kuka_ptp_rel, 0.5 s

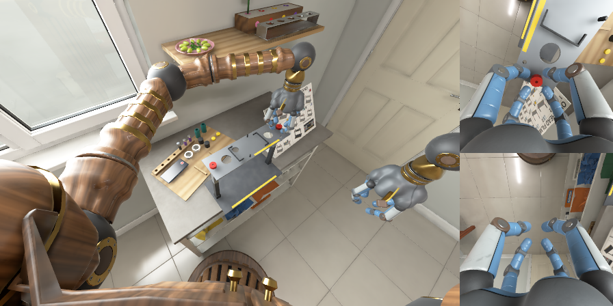R joints 91 84 -90 139 85 -95 47, 426 -410 249, 0 0 -100, 100 2 0, 38, tips 0 -29 179, 28 0 179, 0 29 178, -28 0 179. L joints 12 89 -85 85 88 -95 11, 696 -88 302, 0 0 -100, -47 88 0, 43, tips 0 32 178, 31 0 178, 0 -31 178, -31 0 178. Torso joints 436. Base. Camera 110 12 813, 60 13 -79, 21 -98 0

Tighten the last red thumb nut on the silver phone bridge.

R: PTP_REL {A1 0.06, A2 -0.33, A3 -0.71, A4 -0.07, A5 -0.75, A6 0.22, A7 -0.10}
R: GRIP(38.1)
L: PTP_REL {A1 -0.43, A2 -1.35, A3 0.92, A4 -0.39, A5 -1.50, A6 -1.25, A7 50.79}
L: GRIP(31.4)
L: SET_thumb({thumb_x 0.0, thumb_y -3.7, thumb_z -0.6})
L: SET_index({index_x -3.7, index_y 0.0, index_z -1.4})
L: SET_middle({middle_x 0.0, middle_y 4.9, middle_z -1.4})
L: SET_ring({ring_x 4.3, ring_y 0.0, ring_z -1.4})
SET_torso({t1 5.1})
